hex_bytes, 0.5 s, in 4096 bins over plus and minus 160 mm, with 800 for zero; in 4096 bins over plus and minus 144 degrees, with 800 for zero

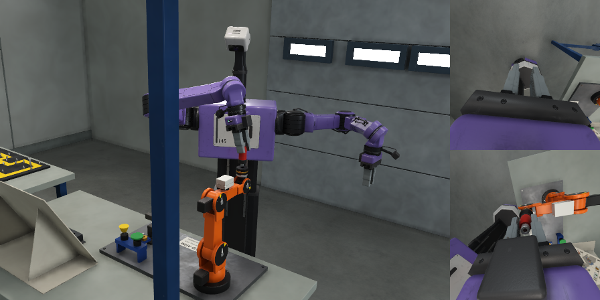R 79 451 1423, 22 97 -14, -57 1 -82, 27. L 601 635 1602, -1 100 0, -65 -1 -76, 26. Base. Camera 925, 1 31 95, 100 -3 0

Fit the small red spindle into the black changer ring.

7E68088467F68027FEFFF800800800800800800BA6800800800
